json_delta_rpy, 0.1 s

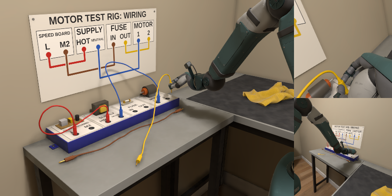R 604 -291 100, 88 12 -46, 17 -98 7, 2, tips 18 34 106, 19 56 108, 6 45 63. Base. Camera 143 715 459, 46 -82 -35, -87 -49 0

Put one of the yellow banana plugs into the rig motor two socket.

{"arm": {"position": {"x": 4.0, "y": -0.8, "z": -5.1}, "rotation": {"roll": 0.3, "pitch": 0.0, "yaw": 0.0}, "grip": 0.00, "thumb": {"thumb_x": 0.2, "thumb_y": -0.9, "thumb_z": 0.9}}}
